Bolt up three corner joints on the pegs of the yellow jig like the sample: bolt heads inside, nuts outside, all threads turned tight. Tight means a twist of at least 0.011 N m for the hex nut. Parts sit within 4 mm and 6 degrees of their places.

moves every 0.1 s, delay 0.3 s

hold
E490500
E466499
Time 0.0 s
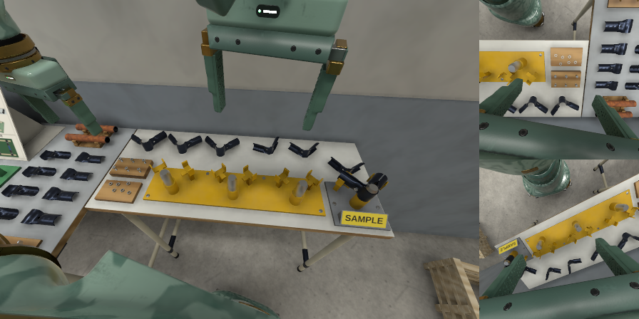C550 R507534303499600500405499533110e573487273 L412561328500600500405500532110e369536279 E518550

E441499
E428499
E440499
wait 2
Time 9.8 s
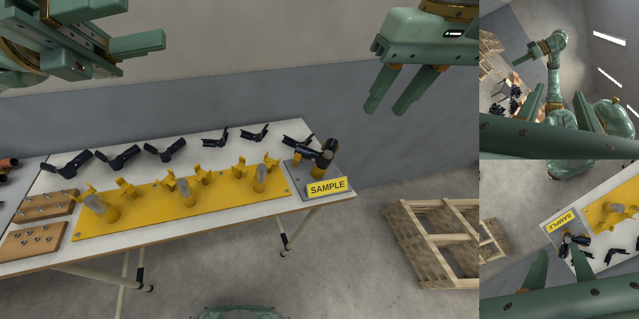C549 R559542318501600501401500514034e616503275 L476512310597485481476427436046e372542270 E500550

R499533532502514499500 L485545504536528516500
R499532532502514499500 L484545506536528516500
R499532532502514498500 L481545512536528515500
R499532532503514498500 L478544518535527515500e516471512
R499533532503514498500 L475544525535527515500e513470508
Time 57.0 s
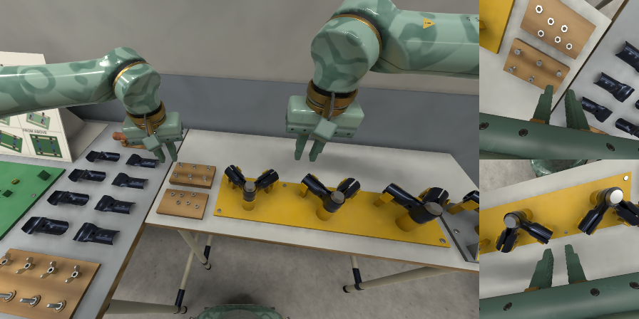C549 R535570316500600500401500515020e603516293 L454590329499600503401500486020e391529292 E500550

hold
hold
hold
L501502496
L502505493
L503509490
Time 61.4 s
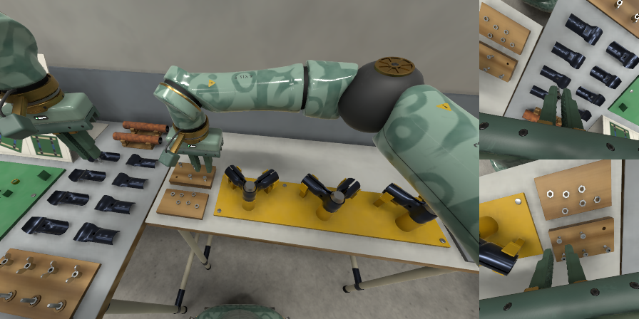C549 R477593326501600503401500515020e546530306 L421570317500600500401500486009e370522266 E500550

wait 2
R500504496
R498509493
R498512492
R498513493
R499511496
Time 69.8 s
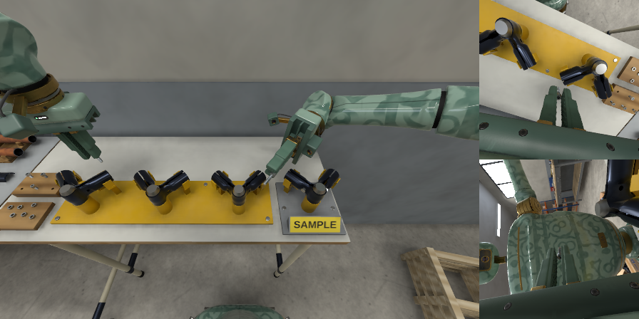C549 R514563303434505425497600509009e599534298 L421570317501600500401501486009e370522266 E500550

R500500499500500500500
hold
hold
L501500499500499501500
L503502497499496502500
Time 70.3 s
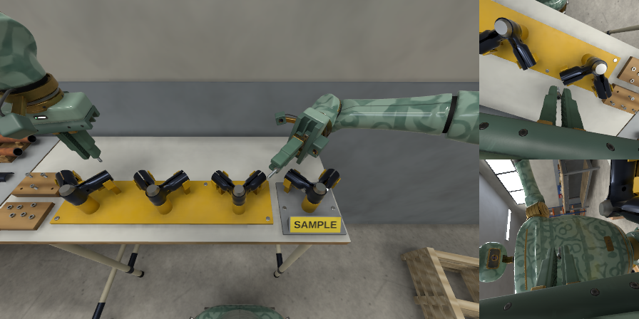C549 R516562304431500428494600506009e601534296 L421570317500600500401500486009e370522265 E500550

L505504494499493504500
L508506492498490506500
Re500501500 L510507489497486508500e510491514
L513508487495482510500e514486518
L515507485493478512500e521485525
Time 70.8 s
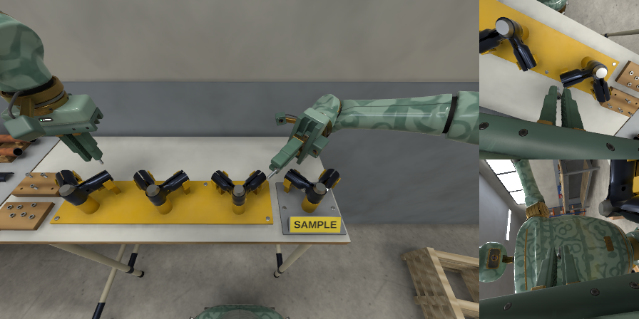C549 R516562304431500428494600506009e601534296 L423571316497600499402497481009e371522267 E500550

L518506481489472515500e528484531
L521504478484464518500e535484535
L527500474476454520500e541488537
L532495475469447518500e536500532
L534491479466448512500e521511521
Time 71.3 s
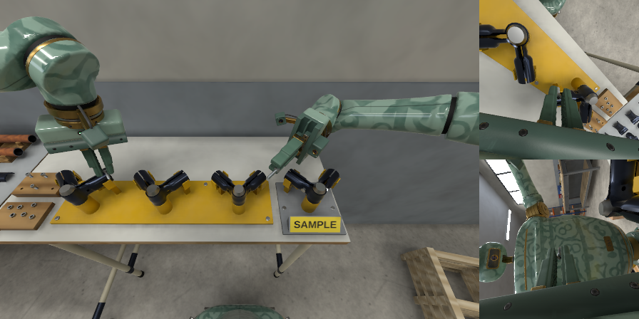C549 R516562304431500428494600506009e601535296 L430576308479596483419473448009e380515279 E500550

L534489485466452504500e507521512
L533488492468457498500e494527503
L530487498472463494500e488525497
L527487502476469492500e486524494
L525487505480473490500e487520493
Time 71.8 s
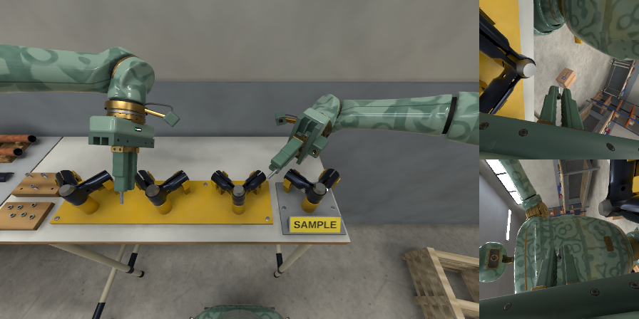C549 R516562304431500428494600506009e601535296 L446573297500562422492422438009e395516293 E500550

L523488508482477489500
L520489510485481489500
L517491511488485490500
L515492512491489492500
L511494510494492494500
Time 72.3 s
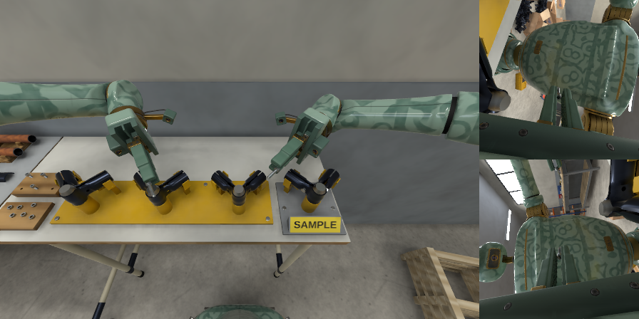C549 R516562304431500428494600506009e601535296 L461566298552521417504403478009e390528291 E500550

L506496506497495496500
R500499499
hold
hold
hold
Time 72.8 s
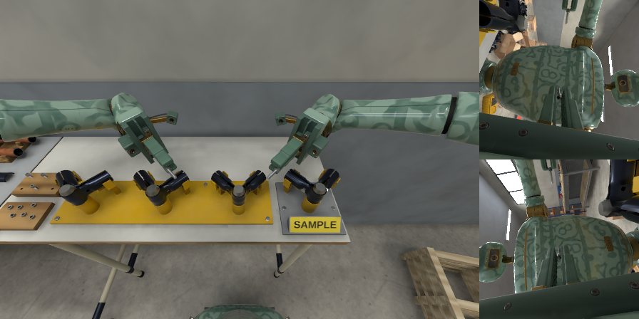C549 R516562304431500428494600506009e601535296 L469563304568501427494400494009e390534291 E500550

R495504505
R488509511
R480516519
R475521524
R476524523
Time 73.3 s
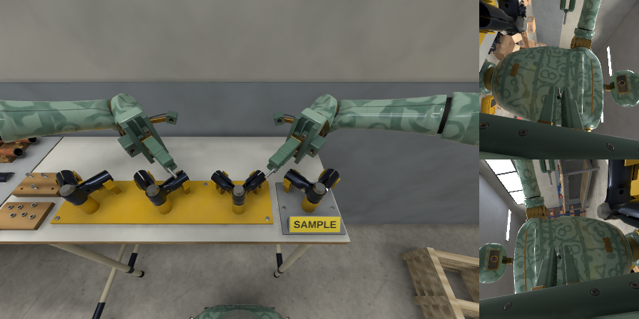C549 R514563306431500428494600506009e600535297 L468563304568501427494400494009e389534291 E500550

R479525519
R486524513 L501499499
R491522508
R495517504
R497511502e491504501
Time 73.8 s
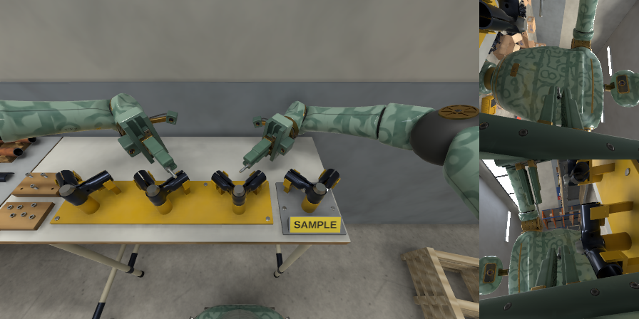C549 R503575317431500428493600506009e582545304 L469563304568501427494400494009e390534291 E500550

hold
hold
hold
hold
hold
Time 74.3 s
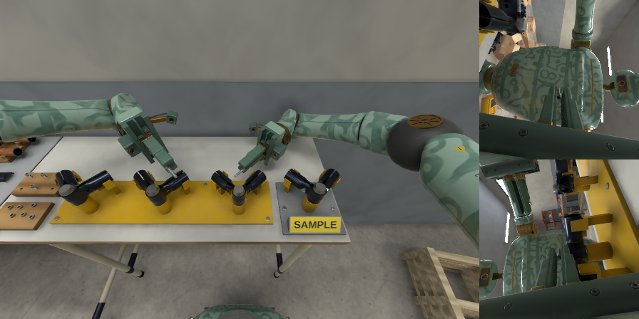C549 R501582319431500428494600506009e575550305 L469563303568501427494400494009e390534291 E500550

R500505500
R501510500
R501514499500500499500
R501515499
R500511498
R500506497
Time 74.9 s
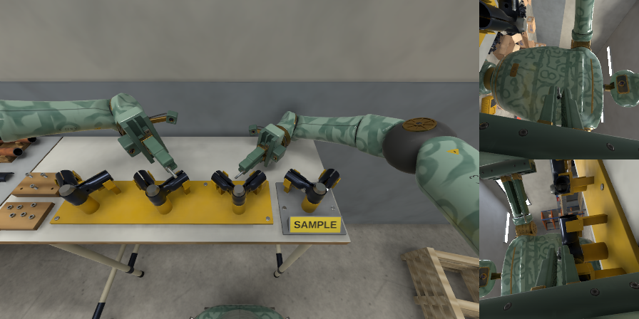C549 R501584319431500428494600506009e574551305 L469563303568501427494400494009e390534291 E500550

R500502497
hold
hold
R500500500
hold
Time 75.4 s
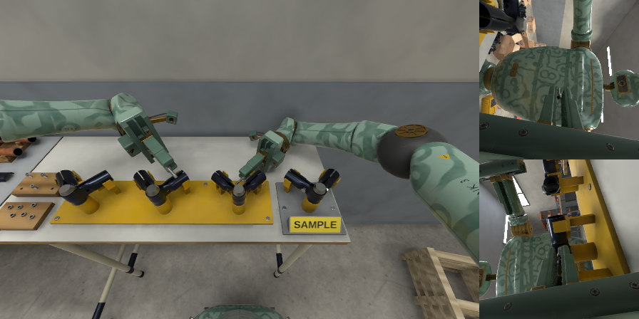C549 R501589318431501428495600506009e573554304 L469563303568501427494400494009e390534291 E500550

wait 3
R500499499
R499499498
R498499497
R497499496
R497499496
R497499496
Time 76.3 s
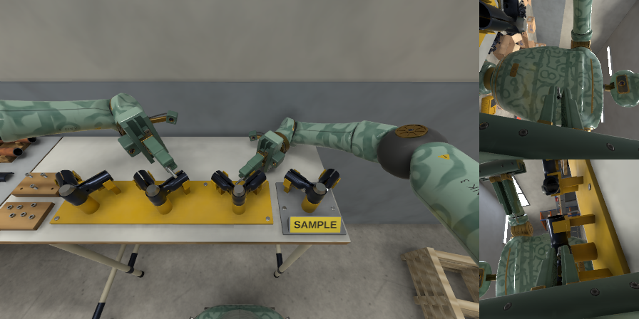C549 R501589318431501428495600506009e573554304 L469563303568501427494400494009e390534291 E500550

R496500496
R496500495
R496500495
R497499496
R497499496
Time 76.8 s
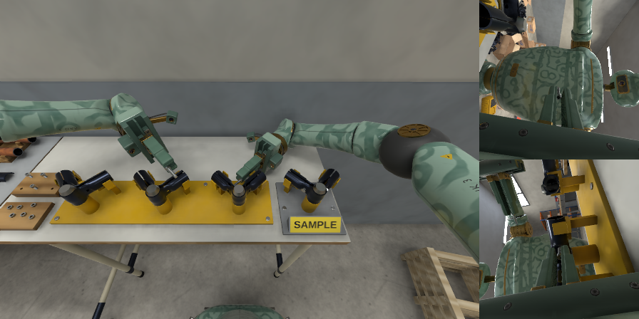C549 R499589316431501428495600506009e574554304 L469563303568501427494400494009e390534291 E500550

R497500496
R497500496
R497499496
R498499497
R498500498
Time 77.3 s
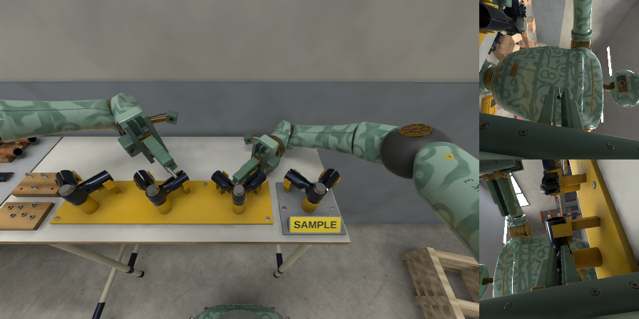C549 R497589314431501428495600506009e575554304 L469563303568501427494400494009e390534291 E500550

R498500498
hold
R500499499
hold
hold
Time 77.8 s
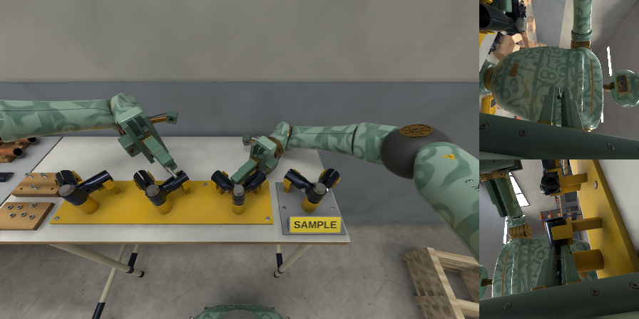C549 R496589313430501428495600506009e575554304 L469563303568501427494400494009e389534291 E500550

hold
hold
hold
R500500499500500500510
R500500499500500500507
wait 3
R504499503
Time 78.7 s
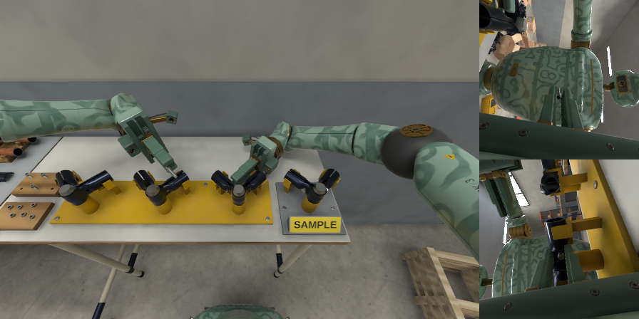C549 R496589313430501428495600506019e575554304 L469563303568501427494400494009e390534291 E500550

R508499507500499501500
R507499507
R503498503
R501495500
R500491499
